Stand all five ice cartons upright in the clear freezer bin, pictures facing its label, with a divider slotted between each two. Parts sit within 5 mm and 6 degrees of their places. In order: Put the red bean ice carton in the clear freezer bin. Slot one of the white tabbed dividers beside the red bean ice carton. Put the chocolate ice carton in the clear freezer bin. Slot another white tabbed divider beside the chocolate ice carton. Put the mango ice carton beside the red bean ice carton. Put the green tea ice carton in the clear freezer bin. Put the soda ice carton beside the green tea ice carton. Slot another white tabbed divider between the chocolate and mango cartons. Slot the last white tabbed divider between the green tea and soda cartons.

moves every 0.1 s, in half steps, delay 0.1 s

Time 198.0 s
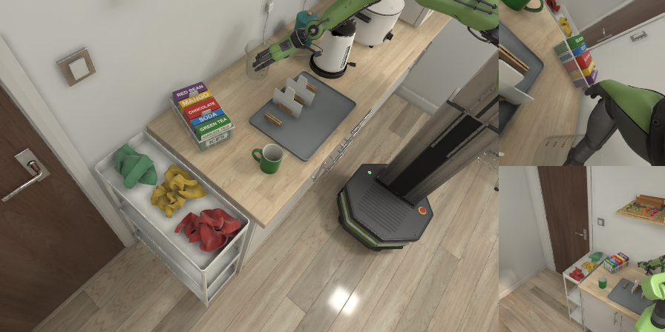C559 R546721508471587541417499444096t515476618i523617619m505619618r488574611e632629506

Rt500505502r501493480
Rr501499493
Rr501500496
Rt499502501i501501500m500498500
R503496495495498497500t499510502i501492500m500489500
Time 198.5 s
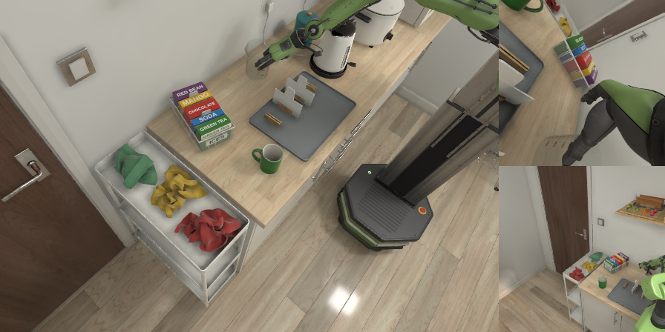C559 R546721508471587541417499444096t516487623i523602626m506607625r490540568e632629506

R507492487486494491500t500512501i500490500m500487500r500500499
R517488479475490481500t500514500i500491499m500488500
R528484473465486472500t500511500i500491499m500488500
R544486476460484467500t500512500i500489500m500488500
R557488481458484465500t500514500i500487500m500488500
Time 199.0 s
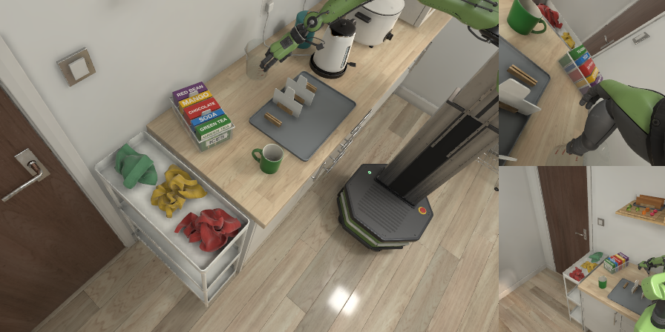C559 R550720504481595525421500439071t515504624i524589625m506590625r490540566e634629510

R568490488461484463500t500512500i500488500m500488500
R577490494461482463500t500510500i500488500m500488500
R586488500463482462500t500509500i500488500m500488500
R591488507463484460500t500509500i500489500m500488500
R578488508472488468500t500510500i500495500m500495500
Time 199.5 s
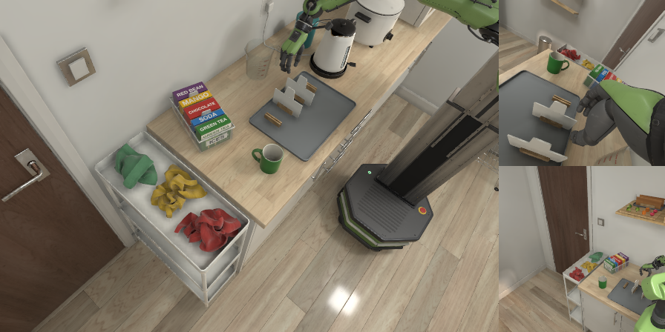C559 R568717499511599489431500427034t515521624i524569626m506570625r490540566e639634518

R558490508480490477500t500503500i500497500m500496500
R532494505491494486500t500504500
R514498501t500503499i500497499m500497499
Rt500501500i500499500m500499500
R500498498500500500500t500501500
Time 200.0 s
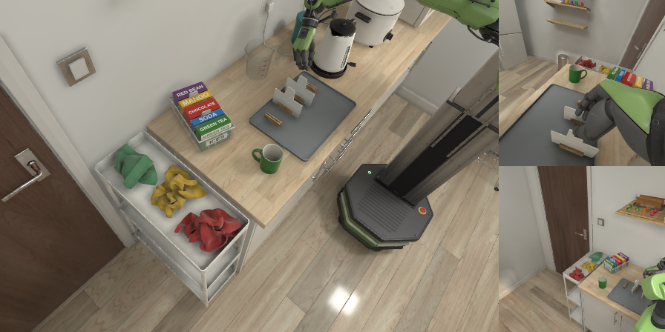C559 R582715501530592475436500423017t515530624i524562625m506562625r490540566e642637521

R500500500
R500506500e500508500
R500520500e500522500
R500538500e502538500
R500550500e502548502
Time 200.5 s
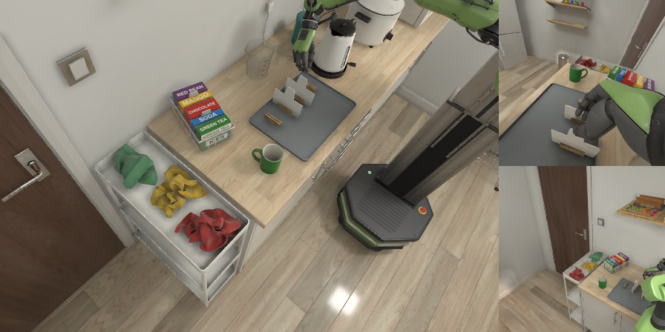C559 R582718501530592475437500423016t515531624i524562626m506562625r490540566e642638521

R500554500e502548502
R500550500e502548500
R500538500e500544500
R498520500e498528500
hold
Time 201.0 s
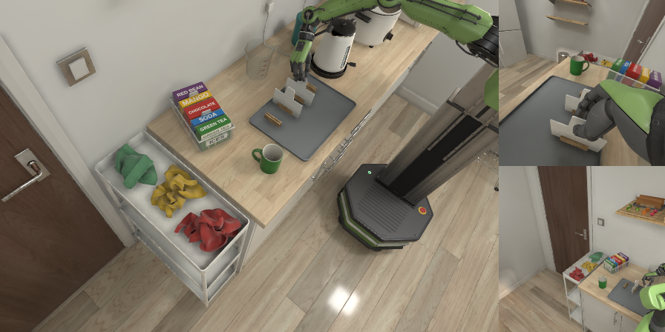C559 R582730501530592475436500423016t515531624i524562626m506562625r490540566e642651521

hold
R502500498
hold
Ri499500500m499500500
Rt501510498i498494498m499494497
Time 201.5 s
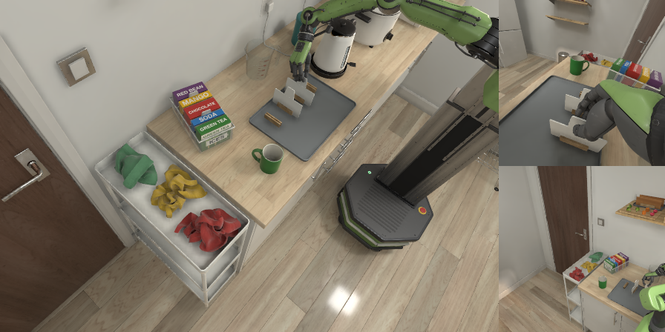C559 R582730500530592475437500423016t515531624i524562626m506562625r490540566e642652521

Rt502514496m499494497
Rt502513496i499494498m499494497
Rt502511496i499494498m499494497
Rt501512496
Rt501512495m500494497
Rm500494497
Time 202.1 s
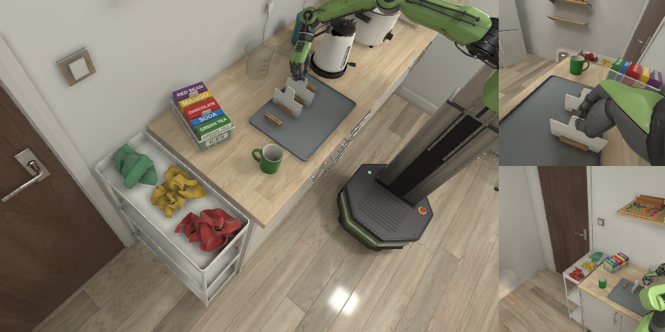C559 R582730501530592475437500423000t517543622i522556624m504556622r490540566e642652521

hold
Ri499494498
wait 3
R500492500e500494500
R500480500e500482500
R502466500e500468500
R502456498e500458500
R502446498e500454500
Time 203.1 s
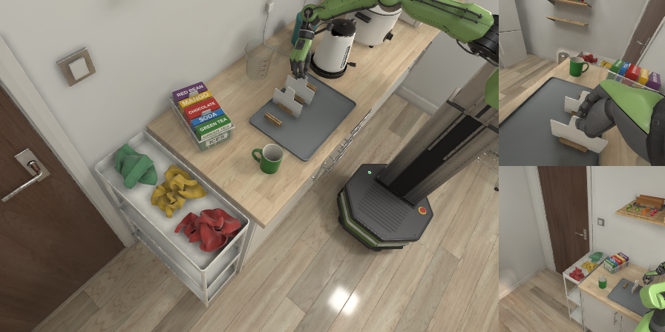C559 R581726501530592475437500423000t516543622i521556624m504556622r490540566e642648521

R502442498e498452498
R502444500e498452498
R502450498e500454500
R502452498e500454500
R502452498e500454500
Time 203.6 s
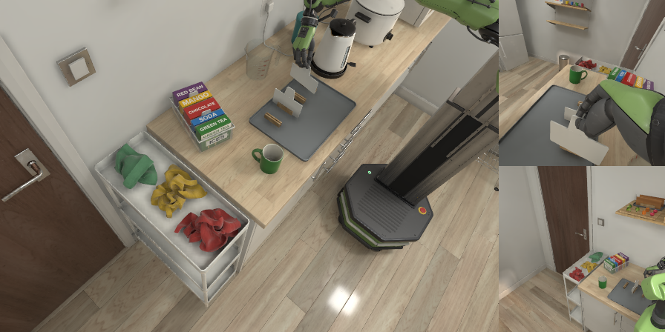C559 R581713501531592475437500422000t517543621i521557624m504555622r490540566e641636521

R504452499e500454500
R504452499e500454500
R504452499e500456500
R502452500e500456500
R502452500e500454500
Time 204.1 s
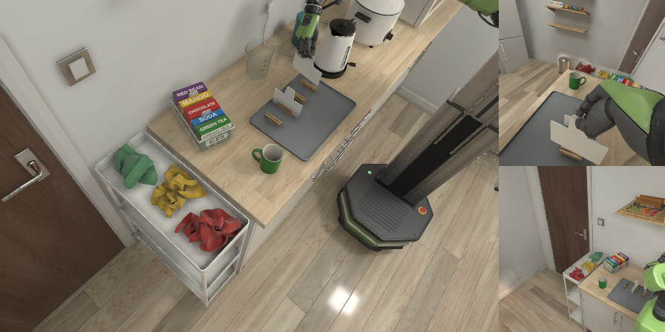C559 R581700501531592475437500422000t517543621i521557624m504555622r490540566e641623521

R502456498e502456500
R502462498e502456502
R502474498e502470502
hold
R500498500
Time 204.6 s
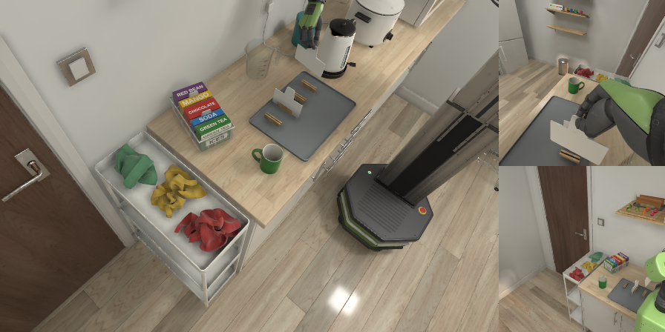C559 R582690500530592475437500423000t517543621i521557624m504555622r490540566e642612521

hold
hold
hold
hold
B503500500
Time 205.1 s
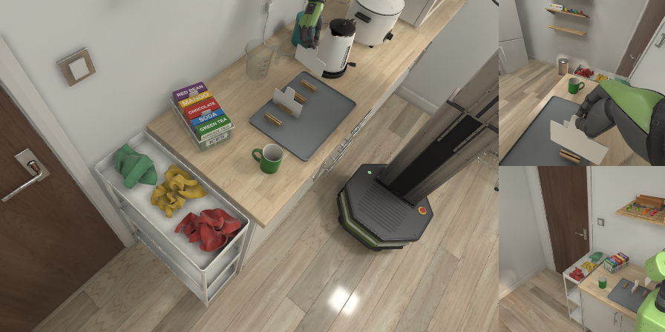C559 R582690501530592475437500423000t517543621i521557624m504555622r490540566e642612521

B507500500
B513500500
B519500500
B525500500
B530500500
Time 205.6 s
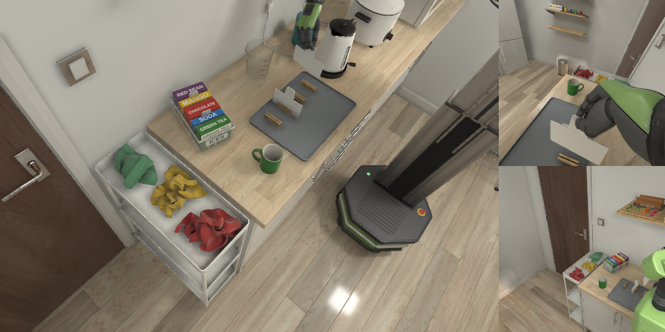C559 R579690497530592475437500423000t517543621i521557624m504555622r490540566e639612517

B535500500
B540500500
B545500500
B549500500
B553500500
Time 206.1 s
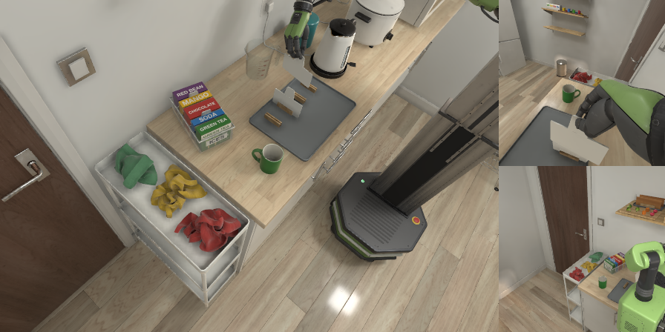C559 R566690483530592475436500423000t517543621i521557624m504555622r490540566e626612503

B557500500
B562500500
B565500500
B568500500
B571500500
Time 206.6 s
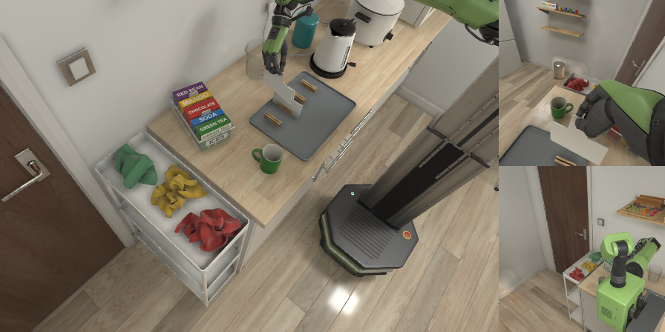C559 R546690460530592475436500423000t517543621i521557624m504555622r490540566e605612480

B573500500
B574500500
B575500500
B577500500
B578500500
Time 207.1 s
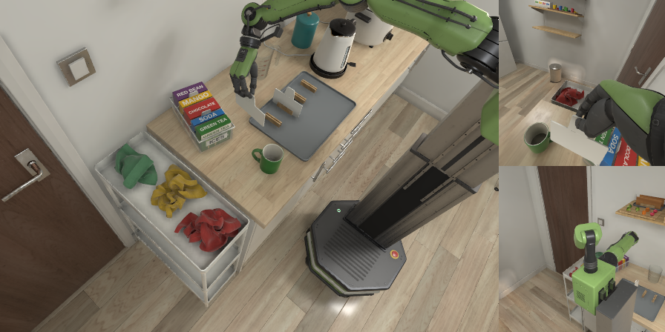C559 R520690431530592475437500423000t517543621i521557624m504555622r490540566e580612452

B577500500
B576500500
B576500500
B574500500
B574500499
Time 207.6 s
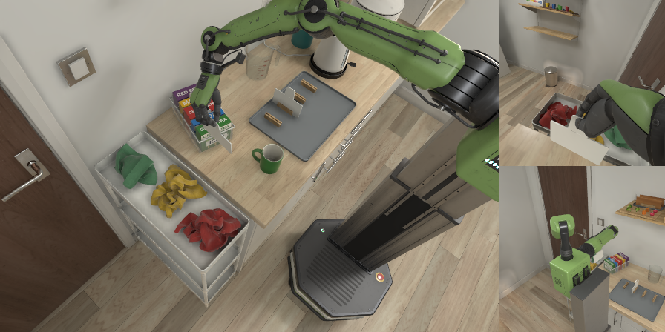C559 R493690401530592475437500423000t517543621i521557624m504555622r490540566e553612422

B571500499
B569500500
B565500500
B563500500
B559500500
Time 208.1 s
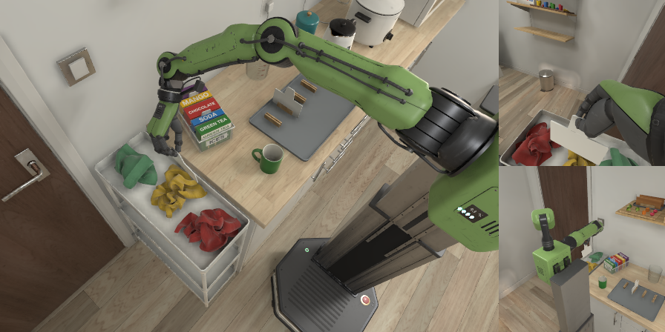C559 R468690374530592475436500423000t517543621i521557624m504555622r490540566e529612394

B556500500
B551500500
B547500500
B541500500
B536500500
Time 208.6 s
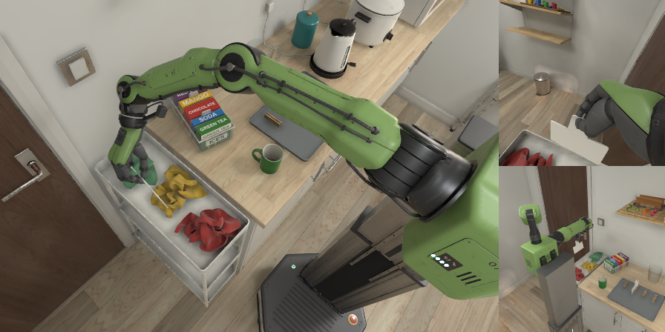C559 R449690352530592475436500423000t517543621i521557624m504555622r490540566e510612373

B532500500
B527500500
B521500500
B515500500
B509500500
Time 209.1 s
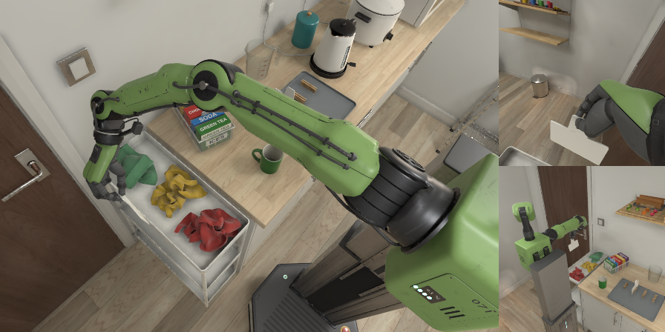C559 R439690340530592476436500423000t517543621i521557624m504555622r490540566e499612361

B504500499
B500500493
B500500482
B500500469
R501500504 B500500456
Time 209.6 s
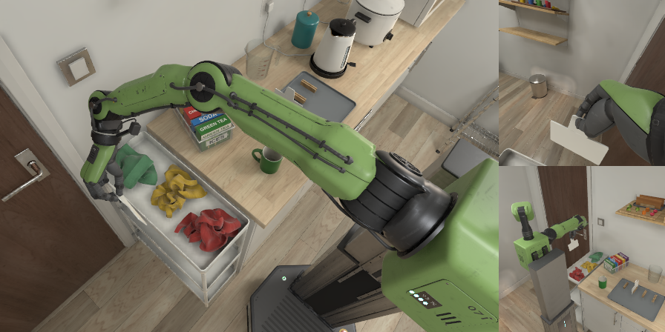C559 R438690342530592475435500424000t517543621i521557624m504555622r490540566e499612362

B500500445
R503498504 B500500436
R504498502 B500500429
B500500424
R502498500 B500500422
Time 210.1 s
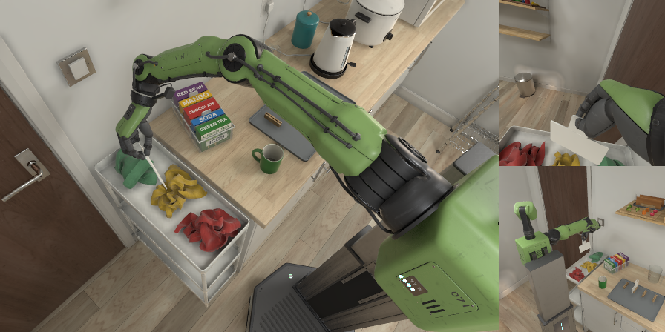C559 R452690377524592469421500439000t517543621i521557624m504555622r490540566e515612383

R502498500500502500500 B500500421
B500500422
B500500426
B500500432
R499498496 B500500440
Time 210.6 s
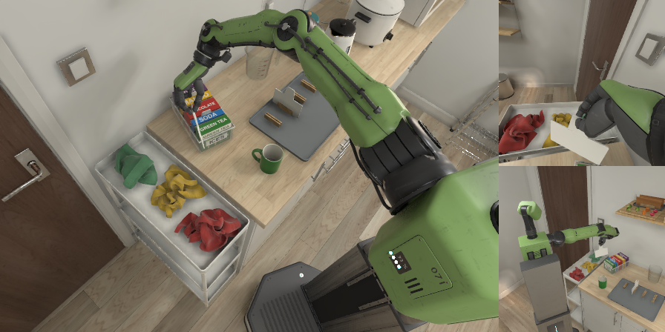C559 R482690417514592463407500464000t517543621i521557624m504555622r490540566e544612405

B500500451
B500500462
R498500496 B500500474
R496500497 B500500487
R495498496
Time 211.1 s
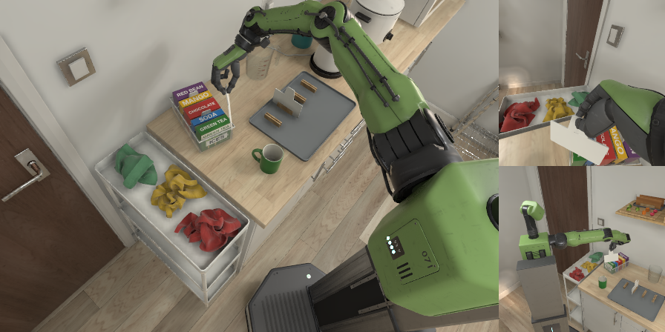C559 R505690436508592461402500480000t517543621i521557624m504555622r490540566e564612414

hold
hold
R502500499
hold
hold
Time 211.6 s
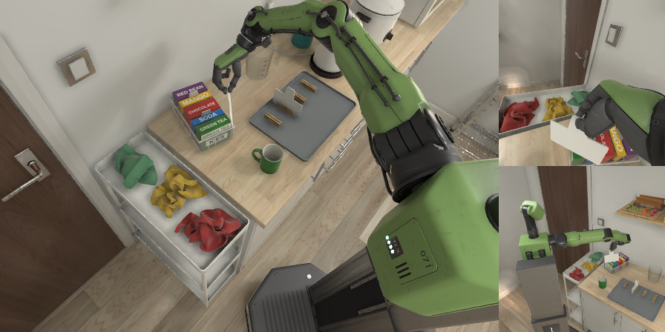C559 R505690436508592461402500481000t517543621i521557624m504555622r490540566e564612414

hold
hold
R493498508500510500500
R486496521499520503500
R474496533498534505500
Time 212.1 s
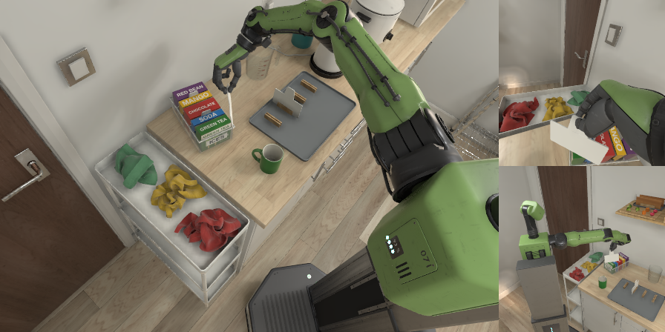C559 R504690437507592461401500483000t517543621i521557624m504555622r490540566e565612414

R466496542497546508500
R457496547498552510500
R452498547500552509500
R450500544502552508500
R450500542502554508500
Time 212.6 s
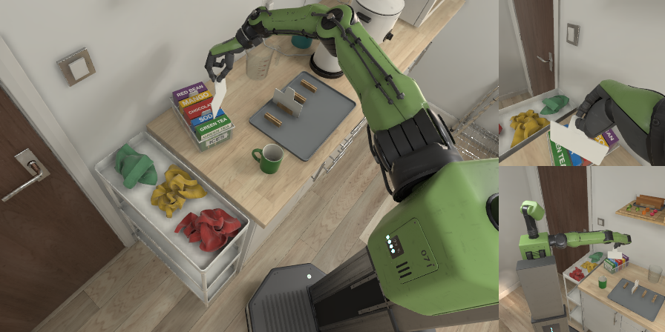C559 R494689448486591461403494522000t517543621i521557624m504555622r490540566e567615415

R450500539502554508500
R455500535505552509500
R460502527505552509500
R467504519504548507500
R479506511505538504500
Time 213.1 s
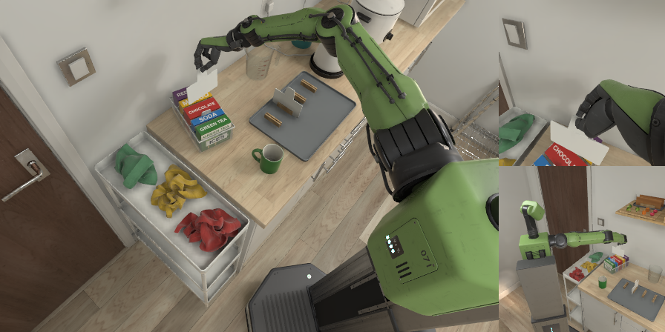C559 R481689458463590476424487564000t517543621i521557624m504555622r490540566e567614415

R489506506505524504500
R496502502504512503500
hold
hold
hold
